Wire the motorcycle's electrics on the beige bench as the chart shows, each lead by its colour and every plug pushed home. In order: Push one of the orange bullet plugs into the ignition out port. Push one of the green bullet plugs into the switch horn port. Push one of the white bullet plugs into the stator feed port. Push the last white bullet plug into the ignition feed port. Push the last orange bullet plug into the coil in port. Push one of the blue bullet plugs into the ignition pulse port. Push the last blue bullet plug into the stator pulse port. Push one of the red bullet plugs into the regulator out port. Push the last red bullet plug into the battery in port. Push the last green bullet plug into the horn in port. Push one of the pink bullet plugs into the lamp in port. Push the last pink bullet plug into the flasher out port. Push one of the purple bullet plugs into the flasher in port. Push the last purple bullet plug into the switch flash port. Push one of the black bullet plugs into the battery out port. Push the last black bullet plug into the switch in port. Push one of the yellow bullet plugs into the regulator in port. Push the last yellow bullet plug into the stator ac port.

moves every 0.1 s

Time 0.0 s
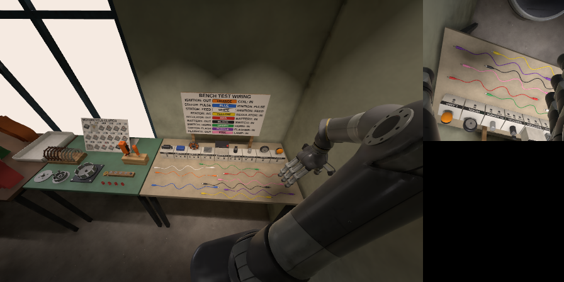C543 R607654355500600500403500478152t500408676i530590678m500590678r470590678e566533282

hold
Ri500503499r500503499
Ri500513494r500513494
Ri500520490r500520490
Ri500528482r500528482
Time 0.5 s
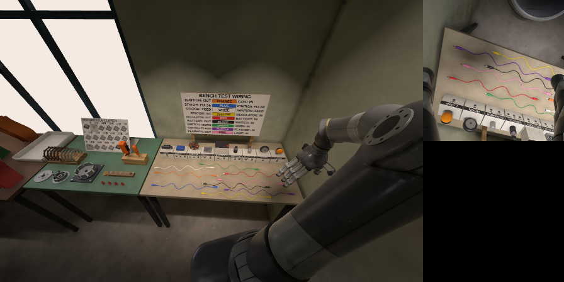C543 R607654355500600500403500478152t500408676i530605671m500590678r470605671e566533282

Ri500522485r500522485
Ri500515489r500515489
Ri500507494r500507494
hold
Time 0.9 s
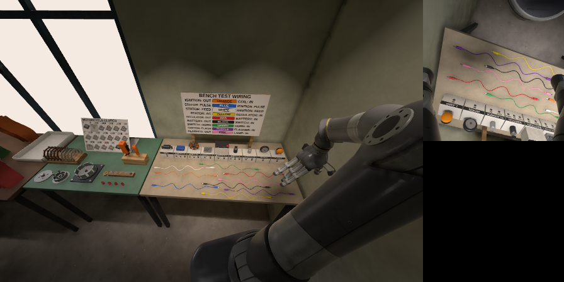C543 R607654355500600500403500478152t500407676i530623659m500590678r470623659e566533281

Rt500501500m500499500
R496500502t500509500m500491500
R489500505t500512500m500488500
R475501510t500511500m500489500
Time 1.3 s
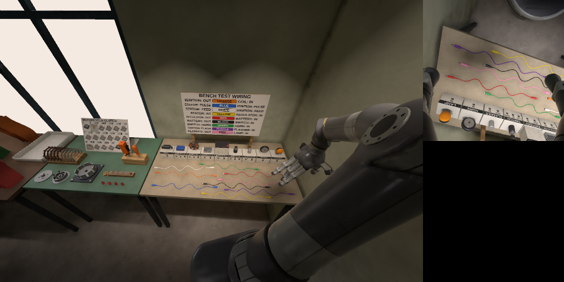C543 R604654356500600500403500478140t500417677i530620661m500580679r470620661e565533282

R460502515t500509499m500490499
R447503518t500508499m500489499
R435503518t500507500m500489500
R429503516t500506500m500488500
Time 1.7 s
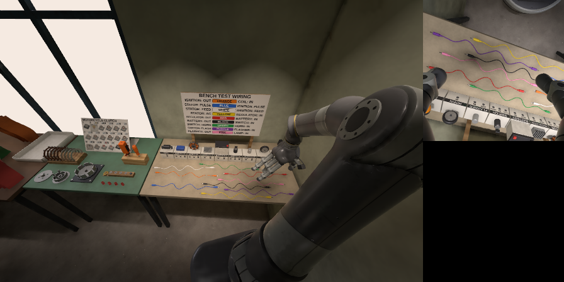C543 R578656364501600500403500478118t500426676i530620661m500567678r470620661e557531285

R427503511t500507500m500488500
R426503506t500508500m500488500
R427503501t500508500m500488500
R428503496t500509500m500488499e482497500
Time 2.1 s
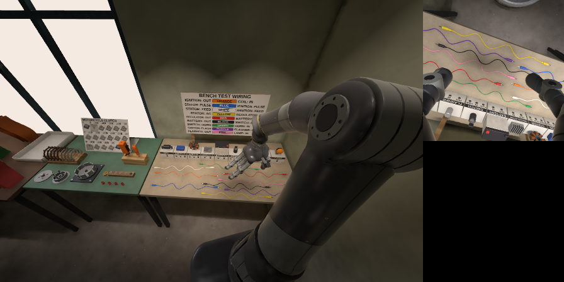C543 R549657367501600500402501478099t500432676i530620661m500554678r470620661e546529287

R430504491t500509500m500488494e483497499
R436504487t500509499m500488488e482497498
R444502486t500510500m500487484e484497497
R455502486t500510500m500489488
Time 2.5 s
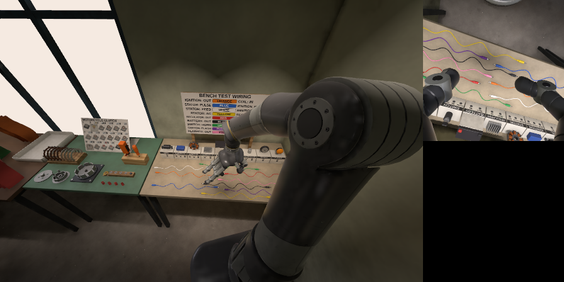C543 R518658361501600500403501478069t500444676i530620661m500535664r470620661e539528287

R466502487t500510499m500497493
R477501491t500511493m500497498
R485501495t500512487
R493501497t500512484
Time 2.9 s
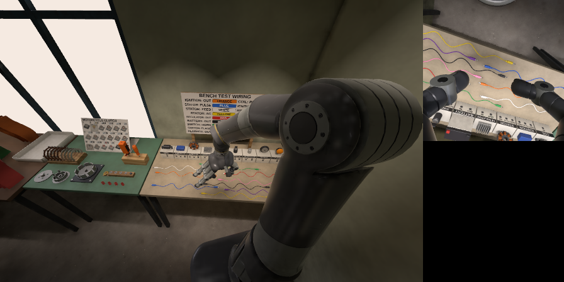C543 R509659357501600500403501478053t500456671i530620661m500532660r470620661e535527286

R498500499t500511488
Rt500507499i500503497m500492497r500503497
Rt500496504i500505496m500499500r500505496
Rt500499498m500501500
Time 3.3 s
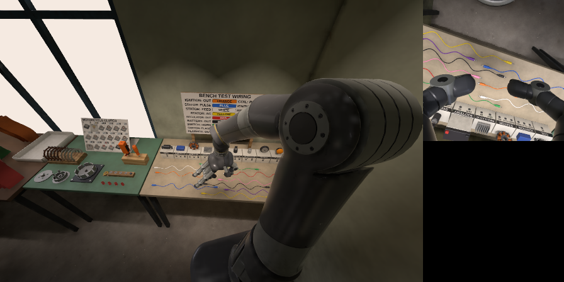C543 R508659357500600500403500478039t500465662i530620661m500527659r470620661e535527286

Rt500500496
Rt500503496 B502500505
Rt500501500i500502498m500497499r500502498 B508500517
Rt500506499i500499501m500487496r500499501 B515500534
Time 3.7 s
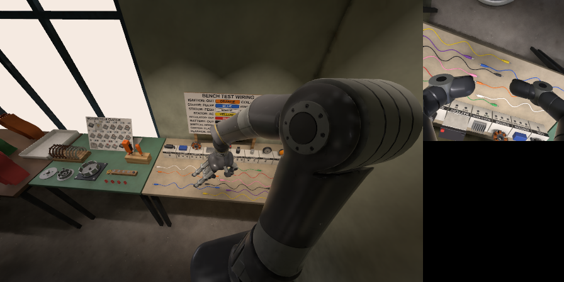C543 R508659357500600500403500478040t500466658i530623659m500529659r470623659e535527285

R498501501t500502500i500503498m500501501r500503498 B521501549
B525501559
Ri500503497r500503497 B528502564
B529502566
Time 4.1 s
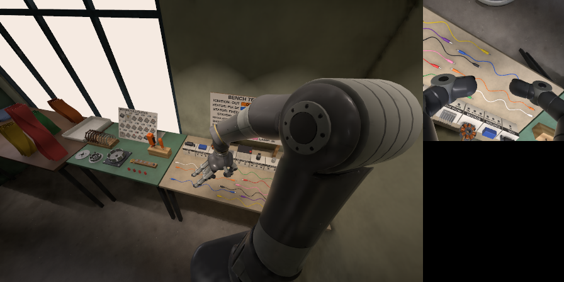C543 R508659357500600500403500478039t500468658i530623658m500530660r470623658e536527284

Rm500501500 B527502561
Ri500503497r500503497 B523501552
B518501540
B512500526
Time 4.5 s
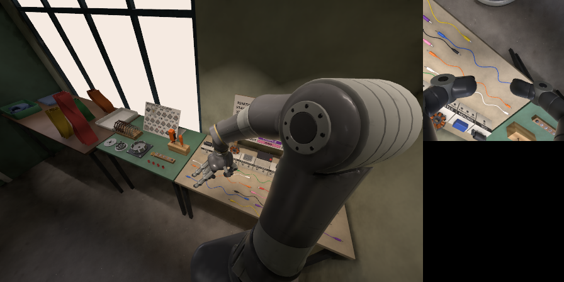C543 R508659357500600500403500478040t500467658i530622659m500530660r470622659e535527286

R501500500
B503500492
B506500476
R501500501 B509500461
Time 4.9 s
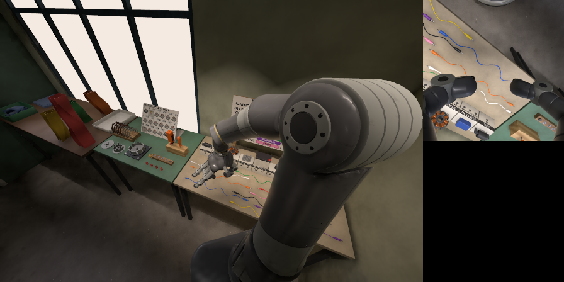C543 R508659357500600500403500478040t500467658i530622659m500530660r470622659e535527286

B512500449
R502500500 B516499439
B517499433
B517499431
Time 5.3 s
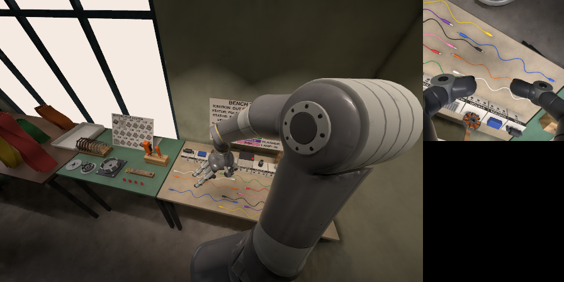C543 R509659357500600500403500478040t500467658i530622659m500530660r470622659e535527286

B517499433
B516499438
B514499447
B511500459
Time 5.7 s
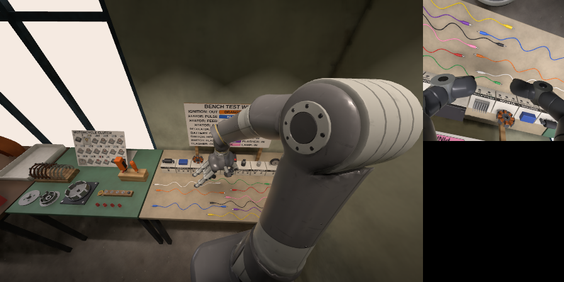C543 R509659357500600500403500478040t500467658i530622659m500530660r470622659e535527285

B507500472
R499499499 B503500487
hold
R499500499
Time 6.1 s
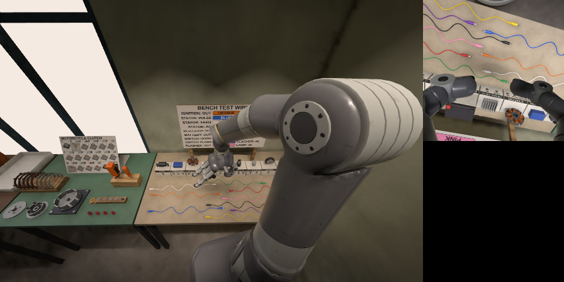C543 R508659357500600500403500478040t500467658i530622659m500530660r470622659e535527286

hold
hold
hold
R500503500e500503500
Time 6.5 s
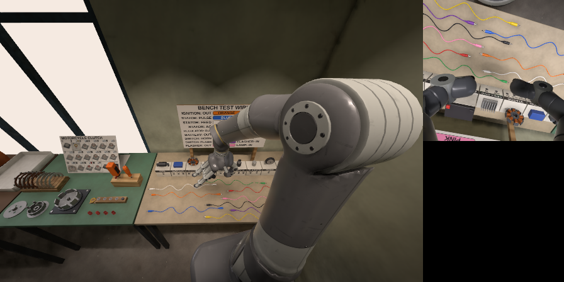C543 R508659357500600500403500478040t500467658i530622659m500530660r470622659e535527286

R500510500e500510500
R500517500e500517500
R500523500e502521503
R500526500e504522505
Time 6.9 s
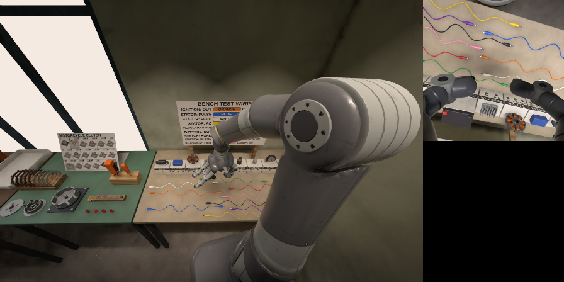C543 R508661357500600500403500478040t500467658i530622659m500530660r470622659e536526287

R500524500e502521503
R500519500e499520499
R500518500e499519498
R500518500e499519499
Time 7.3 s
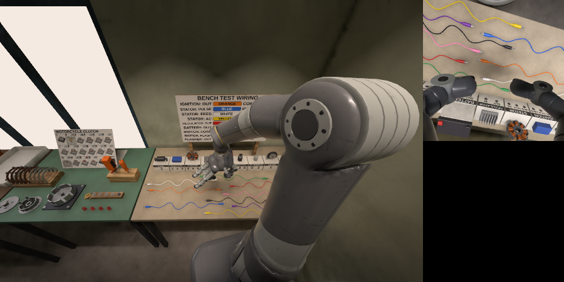C543 R508661357500600500403500478040t500467658i530622659m500530660r470622659e536526287

R500519501e500519500
R500517500e499519498
R500512500e495517493
hold
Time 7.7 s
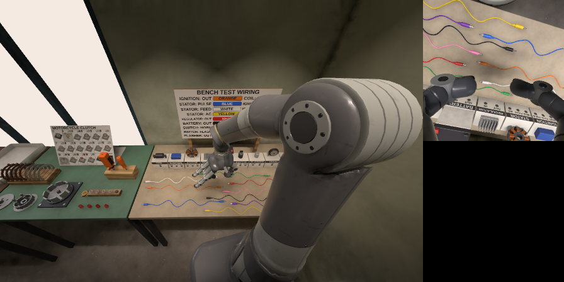C543 R508659357500600500403500478040t500467658i530622659m500530660r470622659e535526286

hold
hold
hold
R500501499
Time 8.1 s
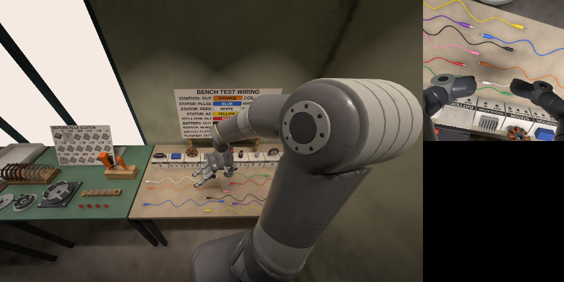C543 R508659357500600500403500478040t500467658i530622659m500530660r470622659e535527286

R500500501t500499500m500501500
R500496507500502500500
R499493515500506500500
R498499526500514501500
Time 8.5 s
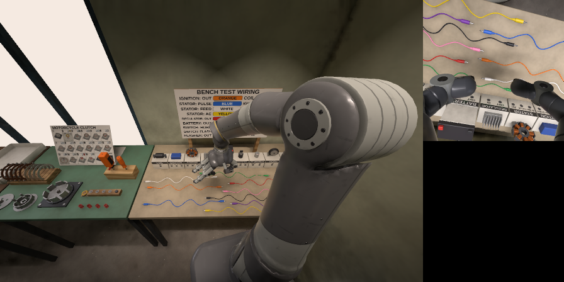C543 R508657360500600500402500482041t500467658i530622659m500531660r470622659e536527288

R498510533500523501500
R498522529500530501500
R498530520501534501500
R498533514501536500500
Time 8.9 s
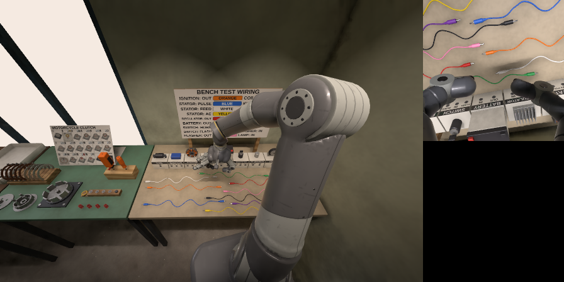C543 R507666372499600500403499525042t500467658i530622659m500531660r470622659e542534304

R499536512501535500500
R500540511502532501500
R500544509502528501500
R499550506501521501500
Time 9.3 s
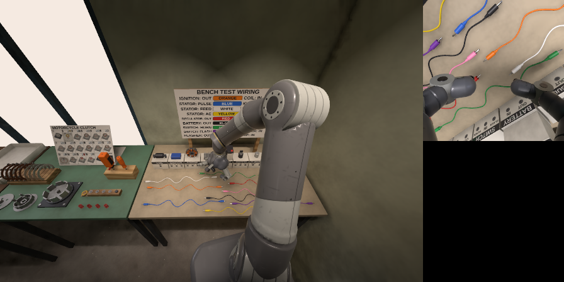C543 R507687378498600501430498572042t500467658i530622659m500531660r470622659e540541320

R499555504501516501500
R500555503502513500500e488528535
R500552501502512500500
R500544501502510500500
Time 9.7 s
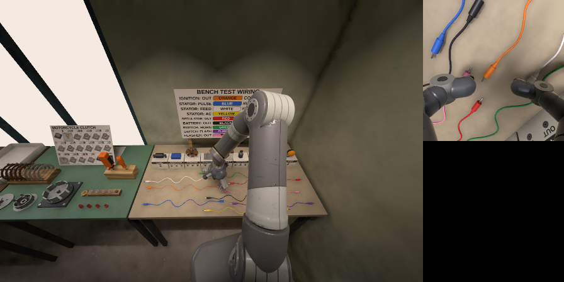C543 R507711379498600502447498584042t500467658i530622659m500531660r470622659e536554336

R500533501502508500500
R500521501501505500500
R500512500501503500500
R500505500
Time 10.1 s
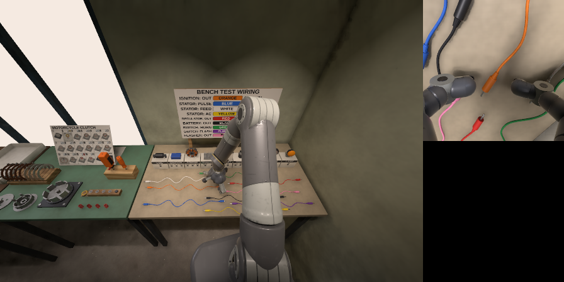C543 R507719379498600503453497588042t500467658i530622659m500531660r470622659e531561342

R500501499
hold
R500500500
R500502501
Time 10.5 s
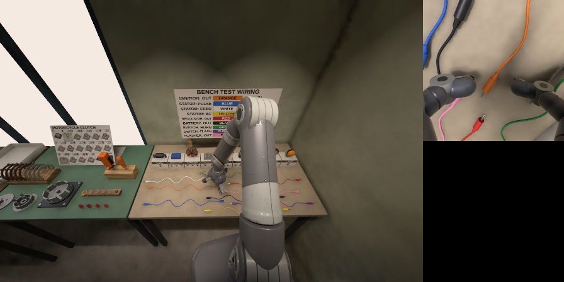C543 R507720379499600503453497588042t500467658i530622659m500531660r470622659e530561342

R499508503
R498513504
R498514504
R499512503
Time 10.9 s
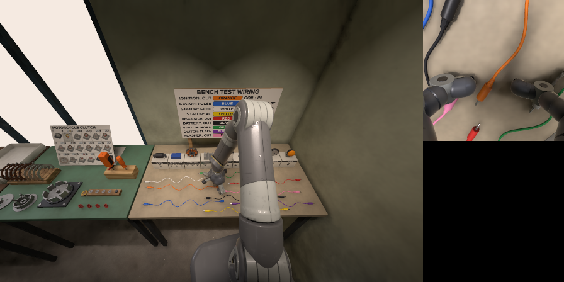C543 R506725381499600503453497588042t500467658i530622659m500531660r470622659e529565345

R500508500
R500504500
Rt500499501
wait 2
R500501501t500505501i500503497m500495500r500503497
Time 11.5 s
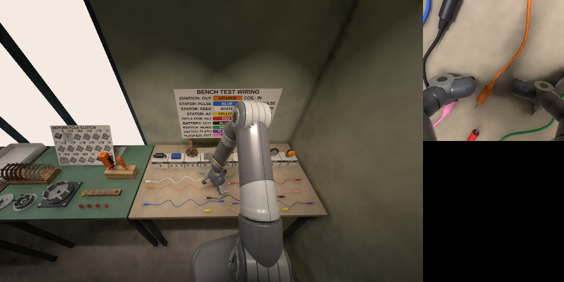C543 R506726381499600503453497588041t500467657i530622659m500531660r470622659e528566346

R500500500
R500500500m500495500
Rt500504501i500503497m500495500r500503497
R500500501m500495500
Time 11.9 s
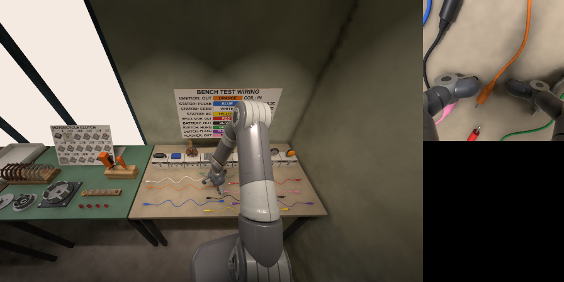C543 R506726381499600503453497588031t500471657i530621660m500526660r470621660e528566346

Rm500495500
Rt500503500m500495500
Rt500503500m500495500
Rt500504500m500495500
